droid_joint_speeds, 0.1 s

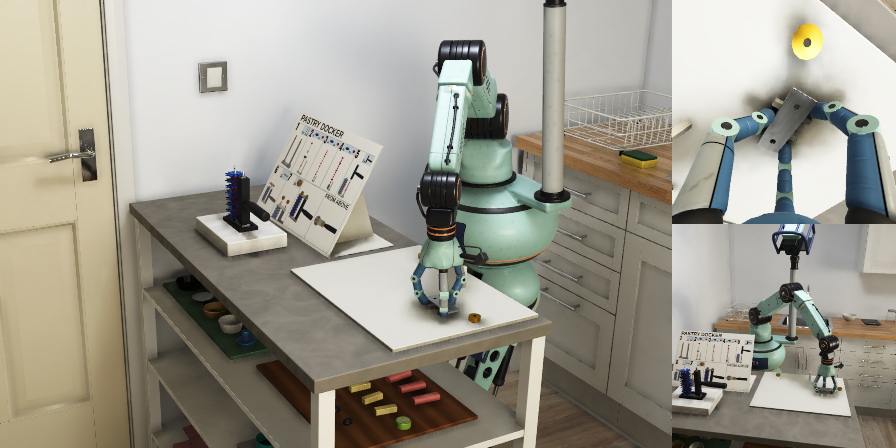R joints -45 50 80 -1 49 46, 396 424 887, -7 0 -100, 100 0 -7, 52, tips 0 -21 148, 34 22 147, -34 21 147. Torso joints 308. Base. Camera 1498 1942 1717, -46 -82 -33, -88 48 1

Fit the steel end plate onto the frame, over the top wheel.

[0.06, -0.21, 0.12, 0.01, 0.09, -0.06, 0.74, 0.000, 0.021, -0.006, -0.004, -0.019, -0.004, -0.001, -0.016, 0.006, 0.000, 0.000, 0.000, 0.00]
